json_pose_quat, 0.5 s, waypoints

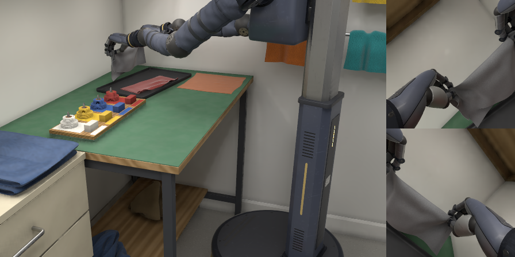R 827 -160 155, 60 6 -80, 77 20 60, 0, tips 16 52 119, 22 61 126, 3 55 124, -12 51 122, -27 53 109. L 804 50 153, 59 6 -80, -80 4 -59, 0, tips 19 -48 121, 21 -60 126, 4 -43 123, -13 -47 121, -27 -49 110. Base. Camera -579 1457 596, 52 -76 -38, -83 -56 0
{"right": {"position": [0.827, -0.160, 0.155], "rotation": [0.227, 0.589, 0.742, 0.224], "gripper": 0.000, "thumb": [0.016, 0.052, 0.119], "index": [0.022, 0.061, 0.126], "middle": [0.003, 0.055, 0.124], "ring": [-0.012, 0.051, 0.122], "little": [-0.027, 0.053, 0.109]}, "left": {"position": [0.804, 0.050, 0.153], "rotation": [0.245, -0.666, 0.677, -0.197], "gripper": 0.000, "thumb": [0.019, -0.048, 0.121], "index": [0.021, -0.060, 0.126], "middle": [0.004, -0.043, 0.123], "ring": [-0.013, -0.047, 0.121], "little": [-0.027, -0.049, 0.110]}, "base": [0.000, 0.000, 0.000]}

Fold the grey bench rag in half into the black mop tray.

{"right": {"position": [0.825, -0.160, 0.149], "rotation": [0.228, 0.590, 0.742, 0.224], "thumb": [0.020, 0.077, 0.102], "index": [0.019, 0.034, 0.114], "middle": [0.005, 0.046, 0.119], "ring": [-0.012, 0.052, 0.122], "little": [-0.027, 0.055, 0.110]}, "left": {"position": [0.801, 0.050, 0.146], "rotation": [0.247, -0.665, 0.676, -0.199], "thumb": [0.021, -0.079, 0.101], "index": [0.019, -0.034, 0.114], "middle": [0.005, -0.036, 0.119], "ring": [-0.013, -0.048, 0.121], "little": [-0.027, -0.050, 0.110]}, "base": [0.000, 0.000, -0.001]}
